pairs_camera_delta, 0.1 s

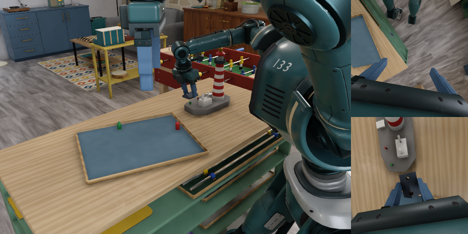R 64 -104 1303, 22 75 62, 73 29 -61, 41. L -44 -82 540, 1 89 45, -5 45 -89, 110. Base. Camera 622, -1 -89 -45

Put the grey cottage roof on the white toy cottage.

R: position x=+29 y=-15 z=+39 rotation rx=+0.0 ry=+3.1 rz=+1.6 grip=-10 | base forward=+0 left=+0 turn_left=+0.0
